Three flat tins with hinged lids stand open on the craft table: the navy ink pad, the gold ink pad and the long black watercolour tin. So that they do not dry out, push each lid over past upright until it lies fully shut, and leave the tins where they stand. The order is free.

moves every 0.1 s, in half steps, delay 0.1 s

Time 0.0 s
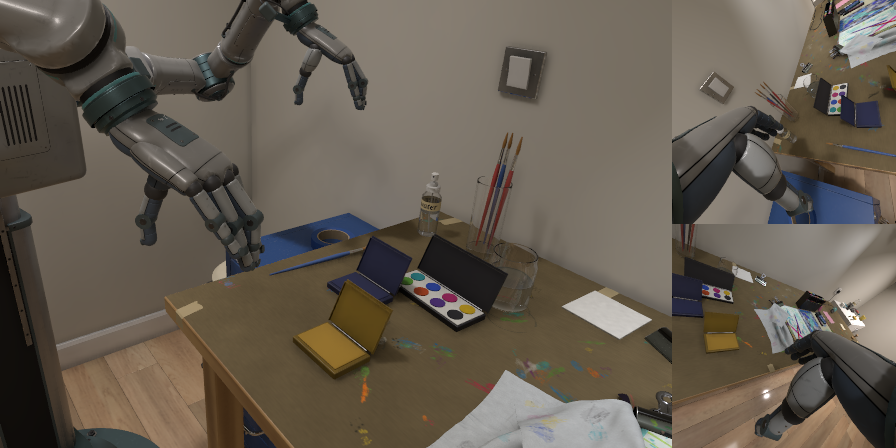C525 R472565366499600500598501480093t515490622i521603619m504605623r487605619l472601598e365496354 L504552487500600499402500520093t515510622i521397619m504395623r487394619l472398598e437555549

hold
Lt507496501i500497499m500499500
Lt534477501i501491496m500490498r500496499
Lt556447489i503477487m500481494r498486493l497496497
Lt552421469i505470479m500465482r497476485l494491493
Lt517412454i504474478m500469481r496470477l491485487
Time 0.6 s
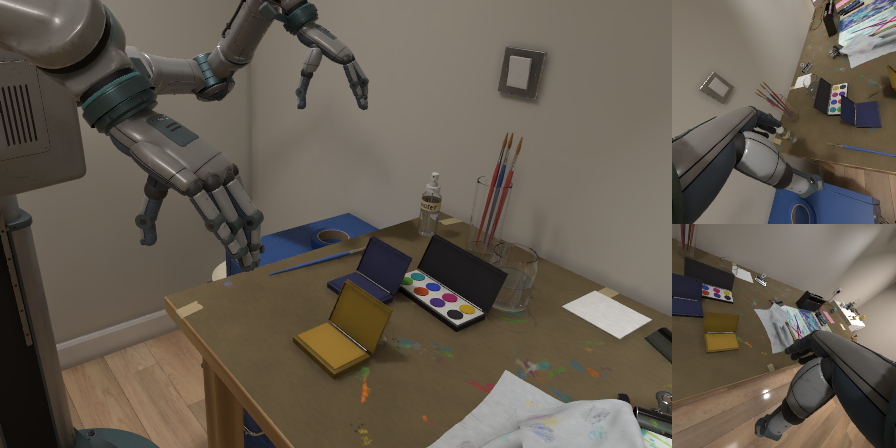C525 R472565366499600500598501480093t515490622i521603619m504605623r487605619l472601598e365496354 L504552487500600499402500520082t560478620i523381612m504381619r486386616l470396597e437555549

Lt489434461i503485485r497478480l491485485
Lt477464480i501496495m501489490r498493493l495494493
Lt484487494i500503503m501496496r499499498l498498497
Lt494497499i499516512m500506504r500504504
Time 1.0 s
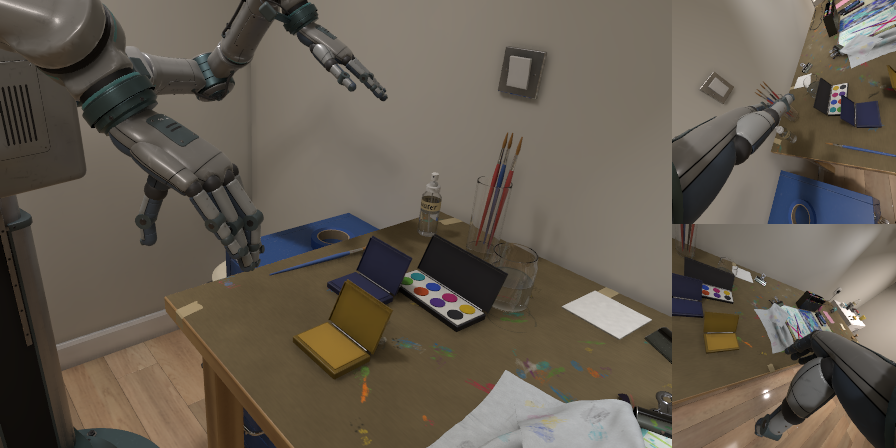C525 R472565366499600500598501480093t515490622i521603619m504605623r487605619l472601598e365496354 L504552487500600499402500520027t562400576i527362594m504353601r483362597l461382584e437555549

Lt502502502i498532516m500527516r501516511l501505505
Lt503504504i498541511m500542516r503535515l503522513
Lt504505504i498531505m500541510r503540511l505534512
Lm500527503r502534503l504531507
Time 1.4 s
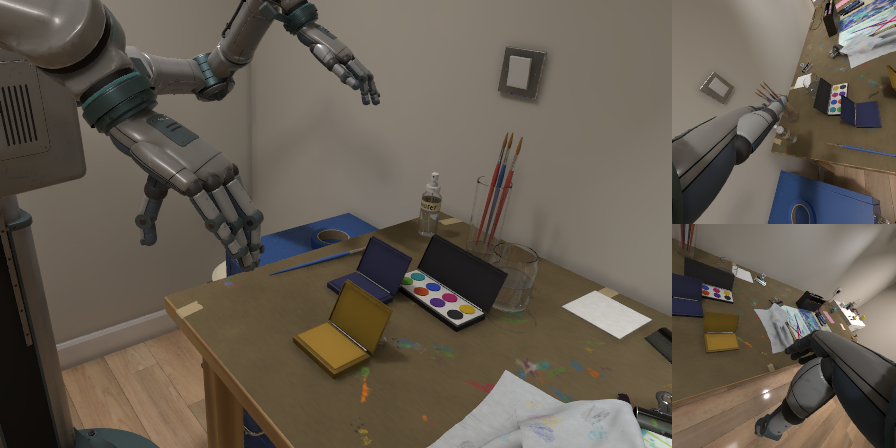C525 R472565366499600500598501480093t515490622i521603619m504605623r487605619l472601598e365496354 L504552487500600499402500520001t561400577i525391610m504377615r484378608l462389590e437555549

Lt503502500i499509499l503519501
Lt503502500m500507498
Lr500503499l501505499
L501508483500498500500
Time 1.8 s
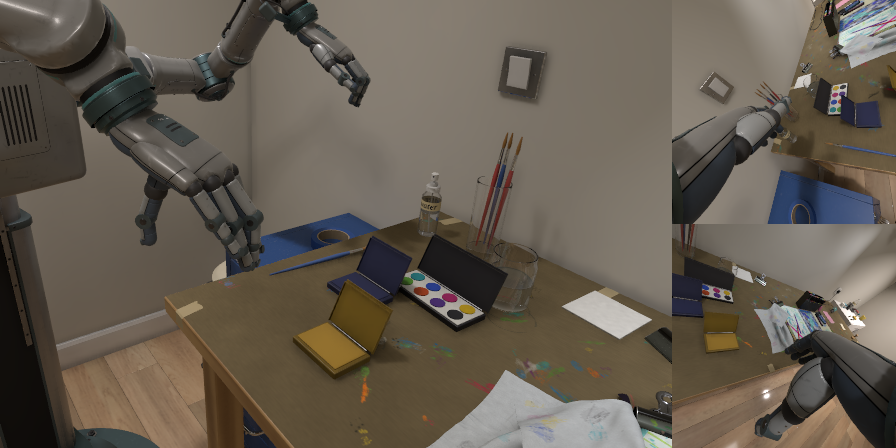C525 R472565366499600500598501480093t515490622i521603619m504605623r487605619l472601598e365496354 L504552487500600499402500520000t564403579i523410610m505404617r486411611l467420597e437555549

L502520455499496497500m500501500r500501500
L506532428500494496500
L509540412501492494500
L508544403501492494500
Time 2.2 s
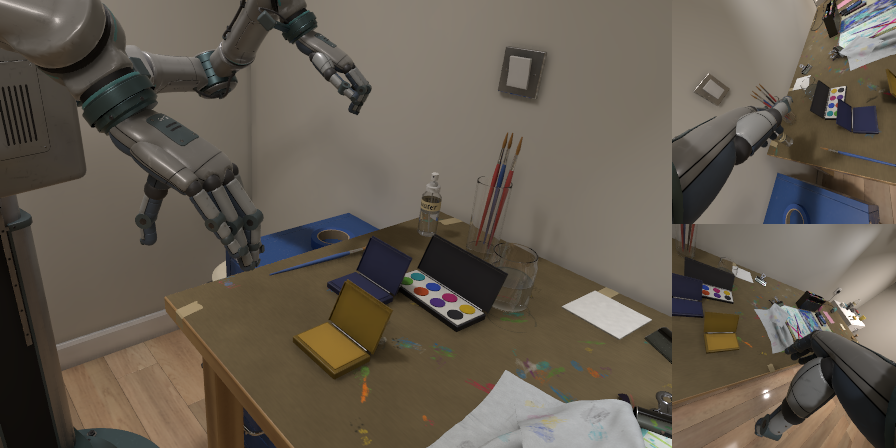C525 R472565366499600500598501480093t515490622i521603619m504605623r487605619l472601598e365496354 L504555479502600499402502518000t565404579i523412610m505407616r486413611l467423596e439553548

L506544404498492495500
L507544405498492495500
L507546405499492493500
L507546405499492493500
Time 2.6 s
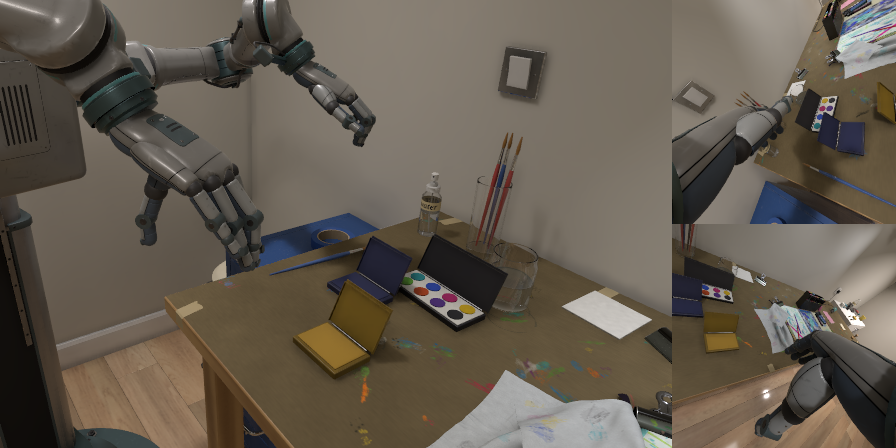C525 R472565366499600500598501480093t515490622i521603619m504605623r487605619l472601598e365496354 L506565458506600499401506511000t565404579i523412610m505407616r486413611l467423596e450544541

L508548403499492493500
L508548403499492493500
L507548405498492495500
L507548407498492495500
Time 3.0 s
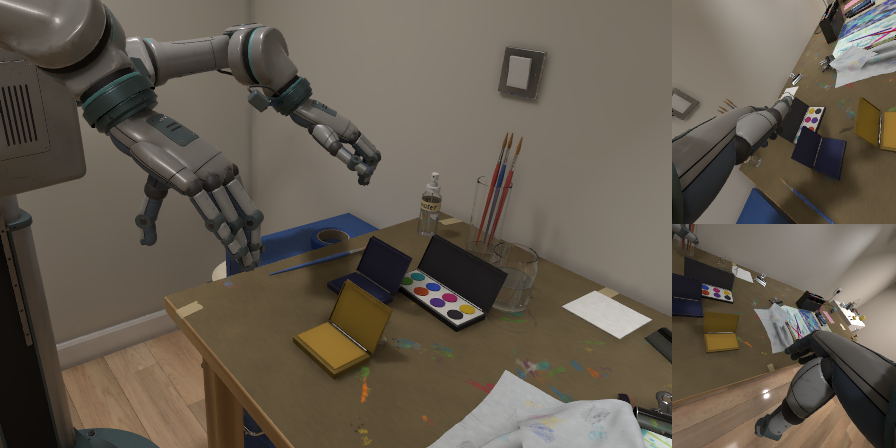C525 R472565366499600500598501480093t515490622i521603619m504605623r487605619l472601598e365496354 L508575438510599500401510505000t565404579i523412610m505407616r486413611l467423596e463535526

L507546407499492493500
L507548407501492494500e536490394
L508550407501492494500e528502397
L507546416499494493500
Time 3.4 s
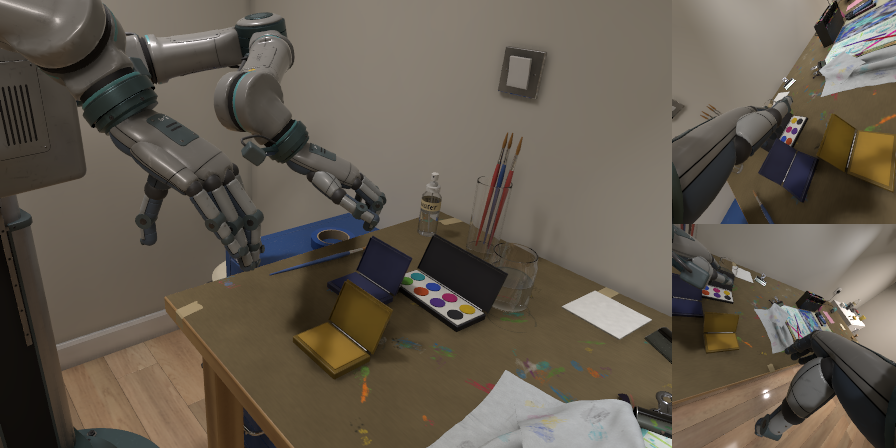C525 R472565366499600500598501480093t515490622i521603619m504605623r487605619l472601598e365496354 L509586417514599501401514499000t565404579i523412610m505407616r486413611l467423596e472530504

L505538430498496495500
L502524457499496497500
L501510483
hold
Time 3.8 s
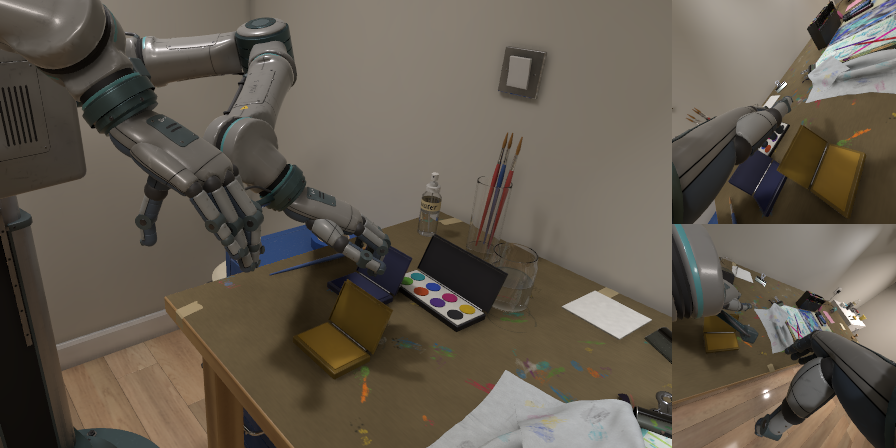C525 R472565366499600500598501480093t515490622i521603619m504605623r487605619l472601598e365496354 L510594402517599501402517495000t565404579i523412610m505407616r486413611l467423596e475531486

hold
hold
hold
L519518517
